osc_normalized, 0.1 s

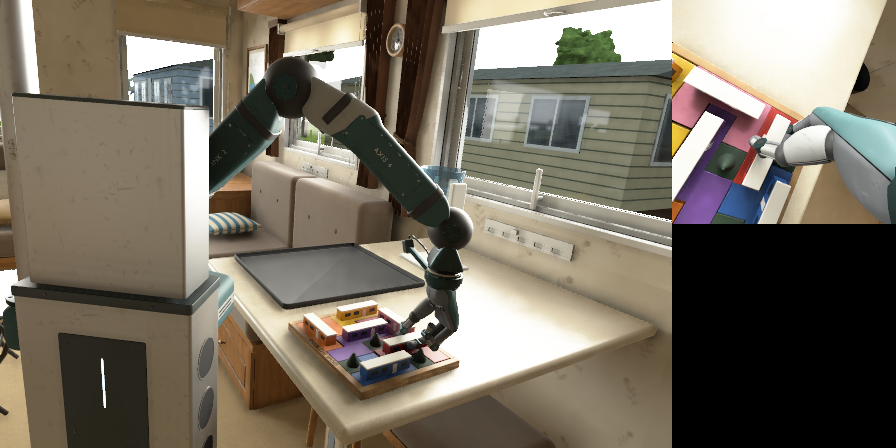R 50 -468 33, -24 55 -80, 31 -74 -60, 0, tips 58 39 117, 21 42 117, 5 40 64. Base. Camera -710 -370 449, 97 8 -25, 10 -99 7

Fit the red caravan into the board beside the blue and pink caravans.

[-0.001, -0.001, -0.007, 0.000, 0.000, 0.000, 1.00, 0.000, 0.000, 0.000, 0.000, 0.000, 0.000, 0.000, 0.000, 0.000, 0.000, 0.000, 0.000]
